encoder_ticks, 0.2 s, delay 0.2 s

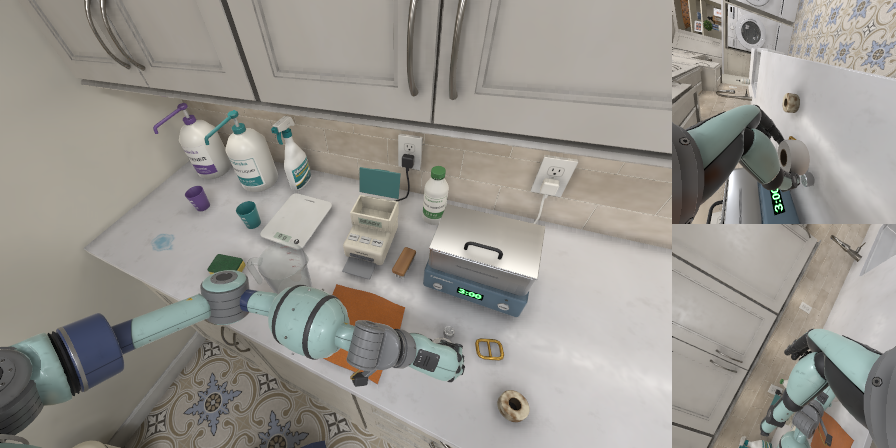R joints 44 28 -11 125 -117 61 -80, 529 -80 1354, 7 100 6, 99 -6 -10, 96, tips 15 -12 123, 21 106 124, 4 106 125, -13 107 122. L joints 59 29 -62 84 27 -55 -11, 727 157 990, 53 41 -74, -62 79 0, 30, tips 15 -13 124, 15 -73 125, 6 -44 72, -10 -40 64. Torso joints 483. Camera 536 -44 1680, 9 68 -73, 95 -29 -15
2549,2366,1921,3468,713,2738,1136,96,15,-12,123,21,106,124,4,106,125,-13,107,122,2719,2383,1344,3005,2350,1423,1920,30,15,-13,124,15,-73,125,6,-44,72,-10,-40,64,483

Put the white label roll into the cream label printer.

2550,2366,1921,3468,713,2738,1136,96,15,-12,123,21,106,124,4,106,125,-13,107,122,2749,2493,1362,3084,2374,1399,1908,15,16,-29,122,17,-58,122,6,-44,67,-10,-40,59,483
